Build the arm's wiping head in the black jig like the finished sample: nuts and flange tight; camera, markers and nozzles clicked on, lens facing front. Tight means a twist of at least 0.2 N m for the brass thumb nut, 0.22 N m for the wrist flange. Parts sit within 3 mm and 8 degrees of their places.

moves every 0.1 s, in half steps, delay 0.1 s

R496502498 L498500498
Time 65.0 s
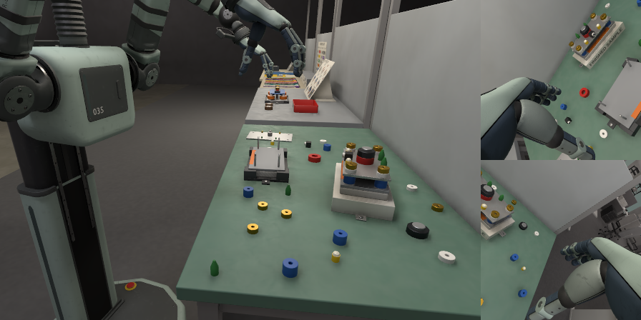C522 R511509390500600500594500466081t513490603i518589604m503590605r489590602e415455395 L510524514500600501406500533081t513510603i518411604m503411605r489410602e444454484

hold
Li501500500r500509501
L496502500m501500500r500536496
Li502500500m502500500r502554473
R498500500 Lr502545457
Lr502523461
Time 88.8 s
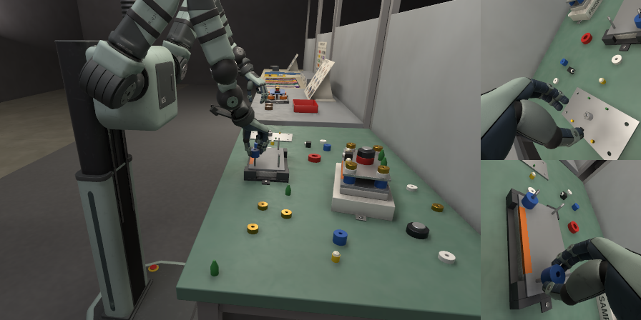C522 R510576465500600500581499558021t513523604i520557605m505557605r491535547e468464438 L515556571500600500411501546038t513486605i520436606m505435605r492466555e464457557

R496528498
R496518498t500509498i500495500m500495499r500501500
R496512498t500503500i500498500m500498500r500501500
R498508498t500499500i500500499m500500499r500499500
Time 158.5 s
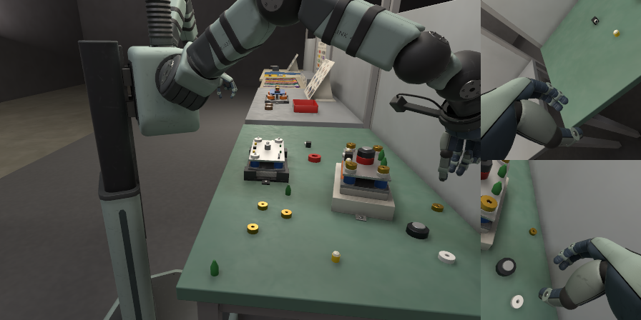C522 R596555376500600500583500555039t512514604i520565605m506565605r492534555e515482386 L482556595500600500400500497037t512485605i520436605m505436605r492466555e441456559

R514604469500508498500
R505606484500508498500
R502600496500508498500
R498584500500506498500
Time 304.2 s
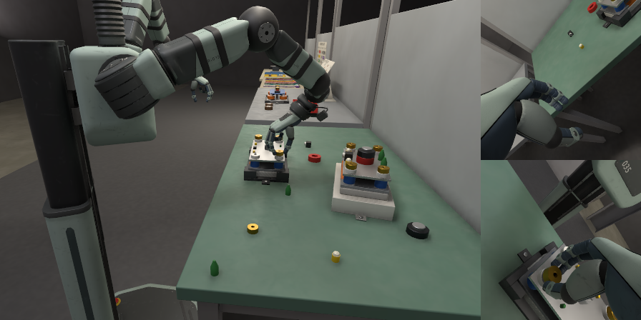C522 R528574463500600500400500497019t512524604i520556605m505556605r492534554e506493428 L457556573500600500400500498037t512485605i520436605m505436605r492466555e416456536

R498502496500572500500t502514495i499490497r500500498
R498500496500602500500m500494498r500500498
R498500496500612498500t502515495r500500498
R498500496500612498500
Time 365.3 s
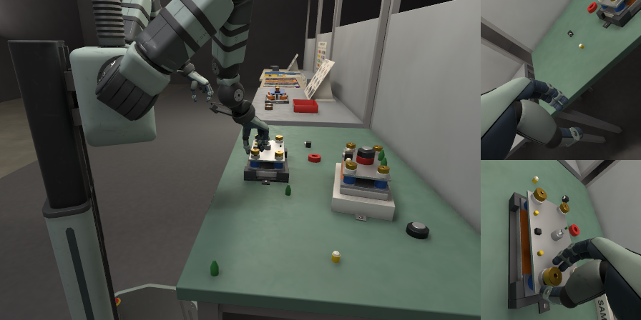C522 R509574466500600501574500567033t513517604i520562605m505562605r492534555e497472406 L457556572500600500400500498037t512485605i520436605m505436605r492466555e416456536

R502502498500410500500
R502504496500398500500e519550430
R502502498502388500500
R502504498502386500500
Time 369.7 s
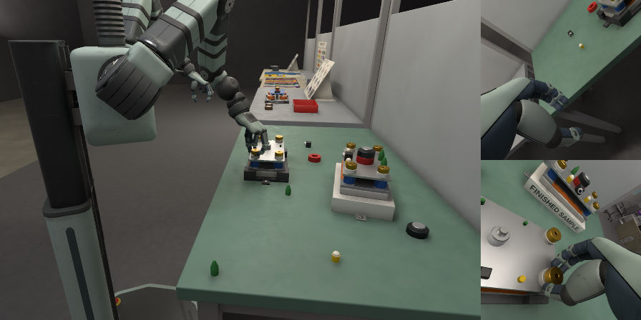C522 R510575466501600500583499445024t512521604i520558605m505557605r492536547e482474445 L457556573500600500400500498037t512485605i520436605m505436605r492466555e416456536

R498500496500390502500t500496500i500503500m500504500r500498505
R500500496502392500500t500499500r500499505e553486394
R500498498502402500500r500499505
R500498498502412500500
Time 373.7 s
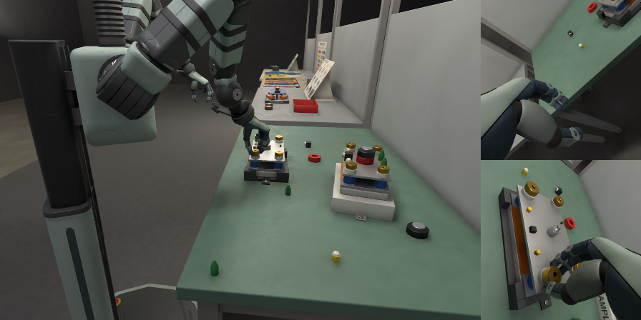C522 R510574465500600501589500546018t512524604i521555605m504555605r492535547e493470418 L457556573500600500400500498037t512485605i520436605m505436605r492466555e416456536

R498504496498606498500
R500504498498612498500
R500504498500614500500t501508498i499495499m500496499
R500504498500612500500t500501500i500501500m500501500e502542550
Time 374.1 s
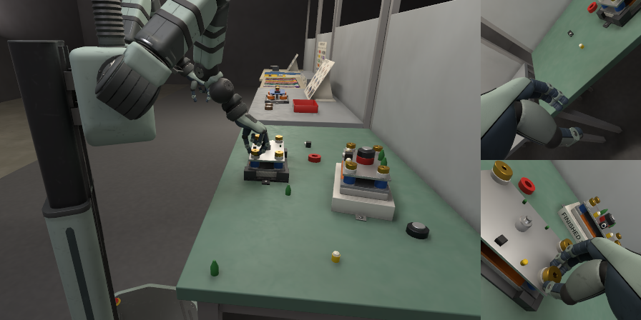C522 R510574465500600500597500474018t513524604i521555605m504554605r491536546e483471440 L457556573500600500400500498037t512485605i520436605m505436605r492466555e416456536

R500504498500588500500t499500500
R498504498500546500500t501500500i500501500m500501500
R498504496500488500500t501500500i500501500m500501500
R498502496500434500500t501499500i500502500m500501500
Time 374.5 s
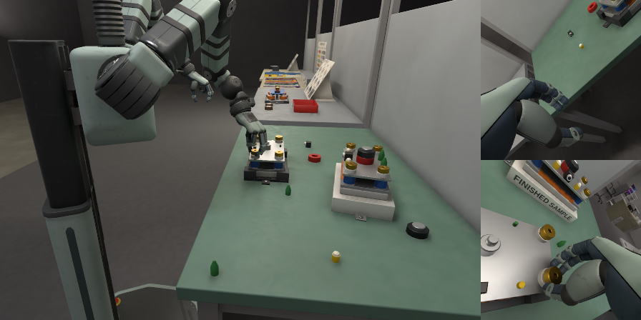C522 R510575466500600500564500424022t511522604i521556605m504556605r491536546e483477447 L457556573500600500400500498037t512485605i520436605m505436605r492466555e416456536

R498500496500400500500t501496500i500506500m500505500r500500501
R498500496500388500500t500494500m500506500r500499504
R498500496502388500500t500496500i499504500
R498500496502392500500m501502500r500499504e545482403
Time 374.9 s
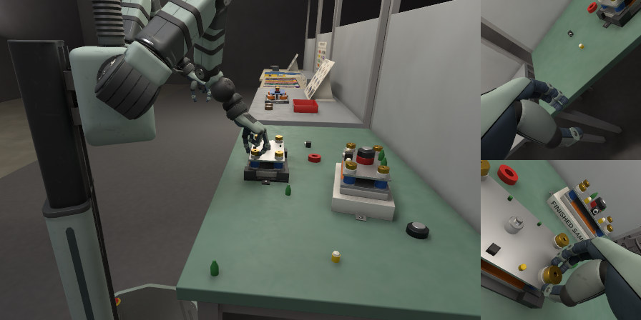C522 R510575465500600499597500474029t513519604i521561606m504560605r491536548e482471441 L456556573500600500400500498037t512485605i520436605m505436605r492466555e416456536

R500498498502398500500r501499505
R500498498502408500500
R500498498500416500500r500499504
R498500496500418500500
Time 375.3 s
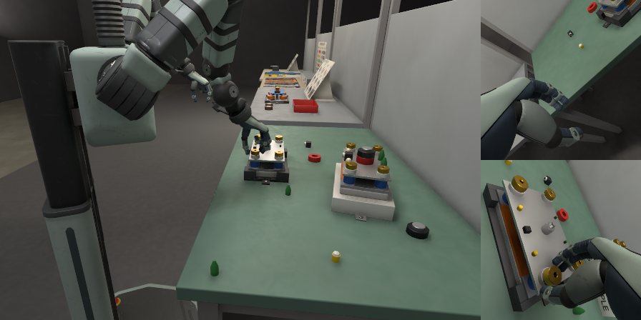C522 R510574465500600501589500545033t512517604i520562606m505562605r492534554e493470418 L457556573500600500400500498037t512485605i520436605m505436605r492466555e416456536

R500500498500418500500r500500501
R500502498502418500500
R502502498500408500500
R502504498500396500500
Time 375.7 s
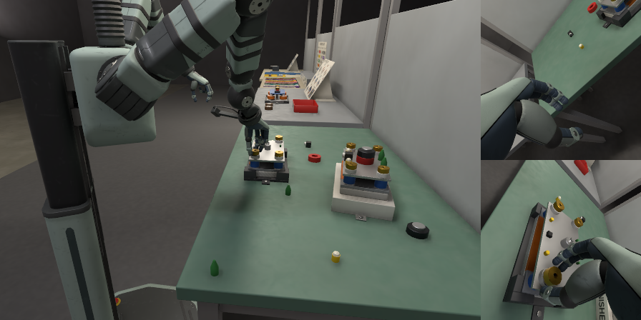C522 R510574465500600500550500587033t512517604i520562606m505562605r492534555e501479392 L457556572500600500400500498037t512485605i520436605m505436605r492466555e416457536

R502502498502388500500
R502504498502386500500
R500502500500386500500
R498502500500386500500
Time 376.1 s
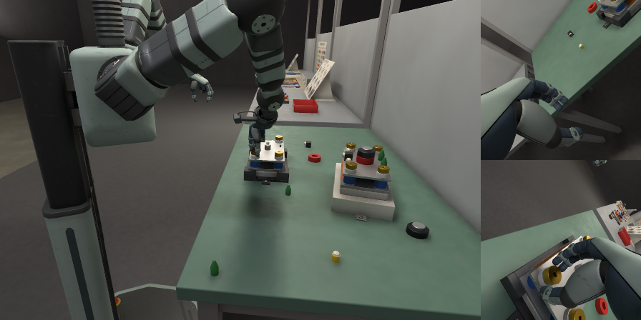C522 R510574465500600500475499597033t512517604i520562606m505562605r492534555e504485387 L457556572500600500400500498037t512485605i520436605m505436605r492466555e416457536

R498502500500388500500
R498502500500388500500t500501500i500498500m500499500
R498502498500388500500t500504500i500495500m500495500
R496500498500390500500t500505500i500494500m500495500
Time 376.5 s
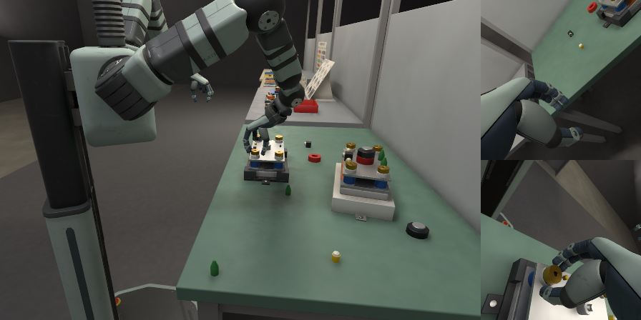C522 R511575465500600500413500549033t512517604i520562606m505562605r492534555e505484406 L457556572500600500400500498037t512485605i520436605m505436605r492466555e416456536

R496500498500424502500i500494500m500495500
R498500498500466500500t500504500i500495500m500500499
Rt500504500i500499500m500501500
R502502494500500500500t500504500
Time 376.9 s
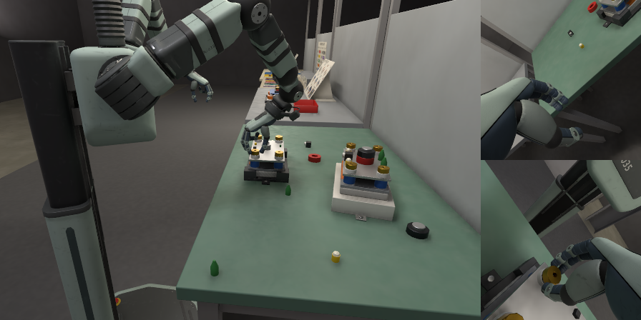C522 R510574466499600500400499496023t513521604i520556606m505557605r492534555e501482425 L456556573500600500400500498037t512485605i520436605m505436605r492466555e416456536

Rt501505499i499494499m500496500
Rt501508498i499491498m500492498r500500497
Rt501510497i499490497m500491497
Rt501512496m499491497
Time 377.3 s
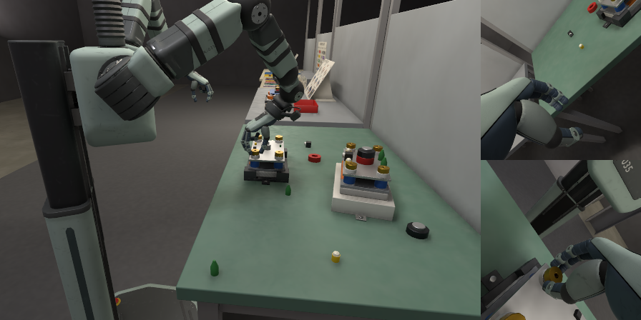C522 R510574465499600500400499496020t513524604i520555606m505557606r492534555e501482425 L457556572500600500400500498037t512485605i520436605m505436605r492466555e416456536

R500502498500518498500t501514495i498491497r500500498
R498502498500558498500t501517494i498491497m499491496r500500498e527508426
R498500498500594500500t502519493i498489496m500490496r500500498
R500500496502610500500r500500498
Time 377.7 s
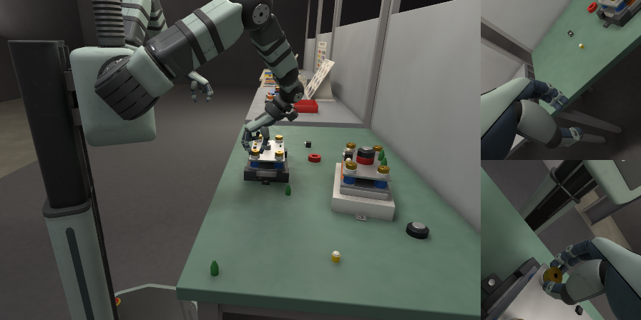C522 R510575465500600499401500514018t513524604i520554605m505555605r492534552e503483419 L457556573500600500400500498037t512485605i520436605m505436605r492466555e416456536

R498500496502614500500t502519493r500500498
R496498498500614500500r500500498
R496498498500612500500
R498498498500612500500
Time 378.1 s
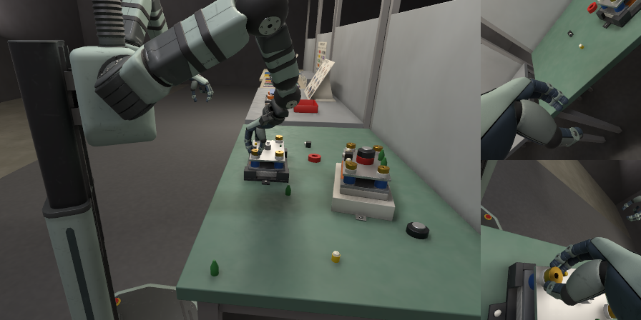C522 R510575465500600500441500581018t511525604i521554605m505556605r492534549e506486393 L457556572500600500400500498037t512485605i520436605m505436605r492466555e416456536

R498498498500612500500t504518494i498490497r500501499
R496498498500614500500
R496498498500608498500e488466531
R496498498500596498500t503516495r500501499
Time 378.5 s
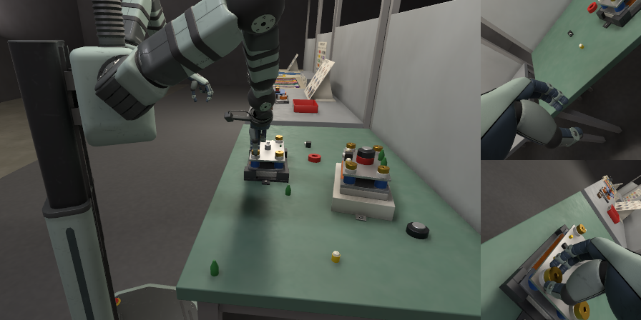C522 R510575465499600500518500598018t512525604i521554605m505556605r492535548e503484385 L457556572500600500400500498037t512485605i520436605m505436605r492466555e416456536

R494498500500586498500t503515495i497490497m500491496
R494498498500580498500
R496498498498580500500t503514495i498491497
R498500496498582500500i498490497
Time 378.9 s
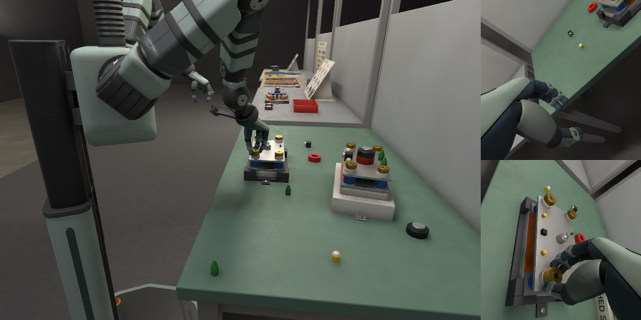C522 R510574465500600501573499568018t512525604i520555605m505556605r492536547e499474404 L457556573500600500400500498037t512485605i520436605m505436605r492466555e416456536

R498502496498588498500t503515495m500490496
R498502496498598498500t503517495i498489497e437498625
R500504496498608498500
R500504496498612500500t503516495
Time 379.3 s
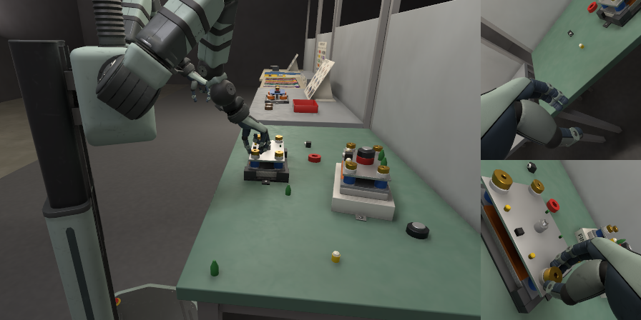C522 R510574466500600501599500512018t513525604i520555605m506556605r492536547e487469431 L457556573500600500400500498037t512485605i520436605m505436605r492466555e416456536

R500504496498614500500t501508498i499495499m500496499
R500504496498614500500t500501500i500501500m500501500
R498504496498584500500t500500499
R496504496498540500500i500502500m500501500
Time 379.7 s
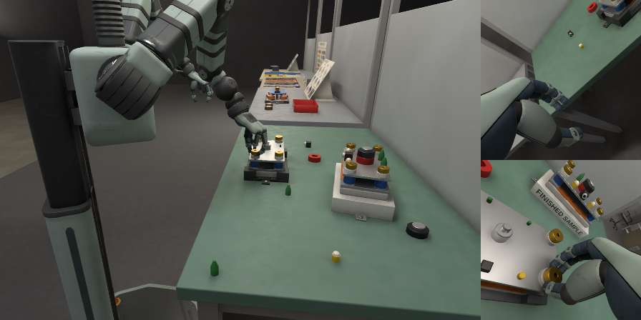C522 R510575466500600500577500436020t512523604i521554606m506556605r492536547e483475446 L457556573500600500400500498037t512485605i520436605m505436605r492466555e416456536

R498502496500482500500t500500499m500501500
R498500496500428500500t500499500i499502500m500502500e498474474
R498500496500398500500t500495500i499506499m500505500r500500501
R498500496502388500500t500494501m500505500r500499504
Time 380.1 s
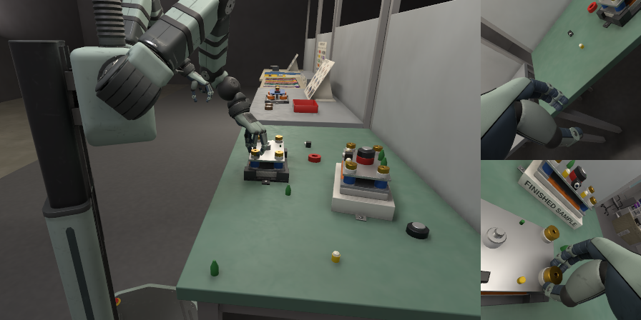C522 R510575466500600500580500440023t512522603i521557606m506558605r492536547e482475445 L457556573500600500400500498037t512485605i520436605m505436605r492466555e416456536

R498500496502388502500i500504500m500503500
R498498496502392502500t500498501r500499505
R498498498502400500500r500499504e560496382
R498498498502410498500r500499504
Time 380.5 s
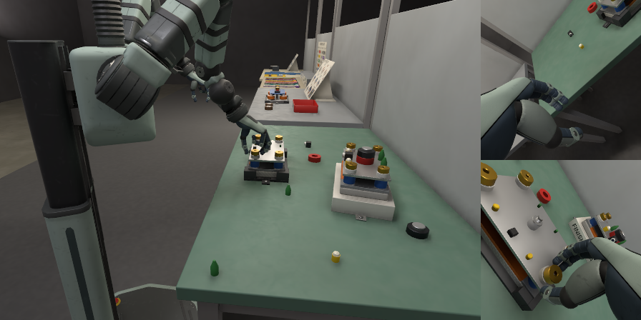C522 R509575465499600500599501515033t512516604i520563605m506562605r492535551e487469431 L457556573500600500400500498037t512485605i520436605m505436605r492466555e416456536

R500500498502416500500
R500500498500418500500
R502500498500418500500
R500502498500418500500
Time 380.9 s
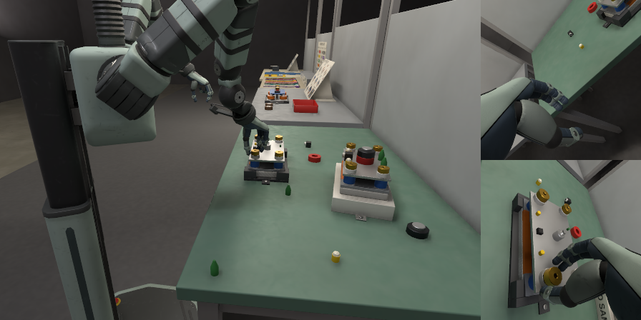C522 R509574465500600500572500570033t512517605i520562606m506562605r492534555e499474403 L457556572500600500400500498037t512485605i520436605m505436605r492466555e416456536

R502502498502408500500
R502502498502394500500
R502502498500388500500
R500504498500386500500
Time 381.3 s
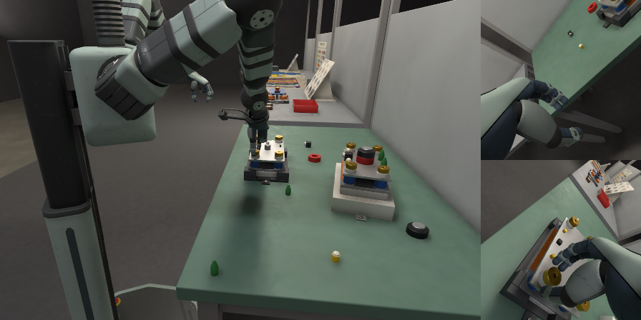C522 R510574465499600500514500599033t512517605i520562606m506562605r492534555e503484385 L457556572500600500400500498037t512485605i520436605m505436605r492466555e416456536

R500504500500386500500e518508553
R500502500502386500500
R498502500500388500500
R498502498500386500500t500502500i500497500m500499500
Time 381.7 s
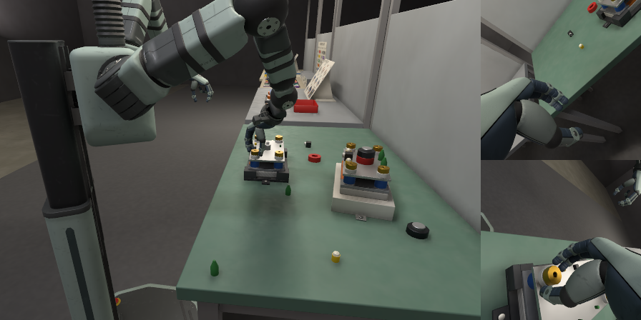C522 R511575465500600500438500578033t512517605i520562606m506562605r492534555e506486394 L457556572500600500400500498037t512485605i520436605m505436605r492466555e416456536

R496500498500386500500t500506500i500494500m500495500
R496500498500392500500i500494500
R498502498500428500500t500505500i500494500m500495500
R498502498t500504500i500496500m500495500
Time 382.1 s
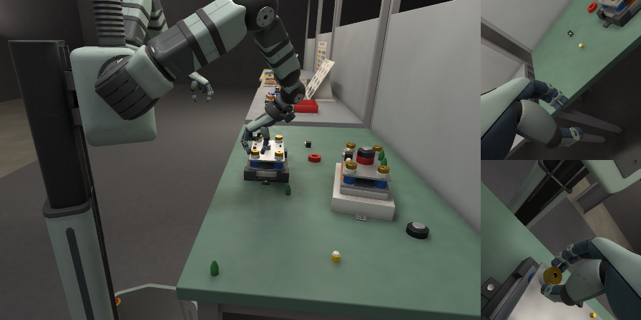C522 R510574465500600500400500509025t512521605i520558606m506559605r492534555e503483420 L457556573500600500400500498037t512485605i520436605m505436605r492466555e416456536

R500502496500496500500t500504499i499497499m499499500
Rt501513496i499493498m499496498r500500499
R500502496500506500500t502516495i498492497m499495497r500500497
R500502498500542500500i499491497m500494497
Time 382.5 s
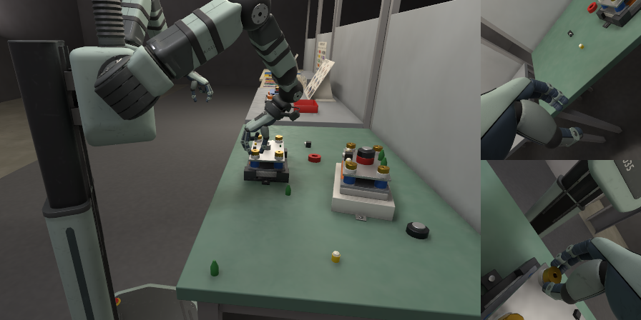C522 R510575465500600500400500496020t512523604i520556606m505557605r492534555e502482424 L457556572500600500400500498037t512485605i520436605m505436605r492466555e416456536

R500500496500582500500
R500500494500606500500m500494498r500500498
R498500494500612500500r500500498e515516371
R498500496500614500500t504516495i498489497m500492498r500500498
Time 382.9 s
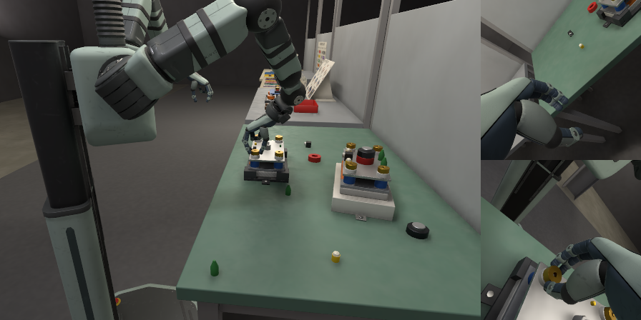C522 R510575465500600500410500544019t511525604i521556605m505556604r492534552e506484408 L457556573500600500400500498037t512485605i520436605m505436605r492466555e416456536

R498500496500614500500t505518494i498488497m500491497r500500498
R496500498500612500500t505520492i498487496m500490496r500500498
R496500498500612500500r500501498
R496498498500612498500m500491497e486488477
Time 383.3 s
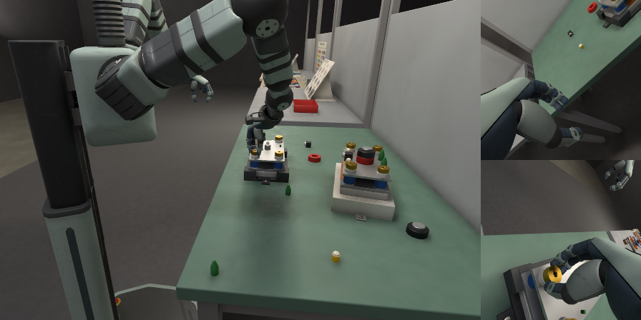C522 R510575465499600500470500595018t511525604i521556605m505555604r492534549e505486387 L457556572500600500400500498037t512485605i520436605m505436605r492466555e416456536

R494498498500612498500t505520493
R494498498500602498500
R494498500500588498500t505519494i497488496m500492497r500501499
R494498500500582500500t505517494
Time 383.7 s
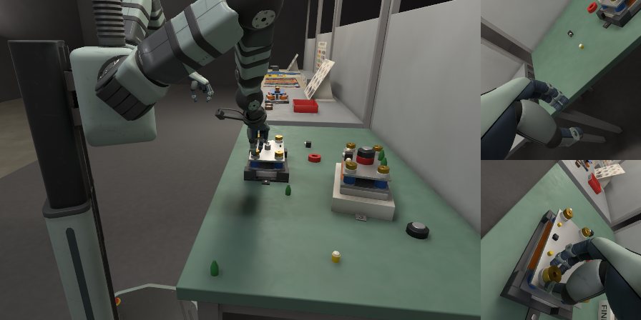C522 R510575465500600500546500589018t511525604i521556605m505556605r492535548e502482389 L457556572500600500400500498037t512485605i520436605m505436605r492466555e416456536

R494498500500580500500t505516494i497489496m500493497
R496500500498580498500t505515495i498489497r499501499
R496502498498584498500i498490497m500494498
R498502498498594498500t505517494i498488496m500493497e437490633
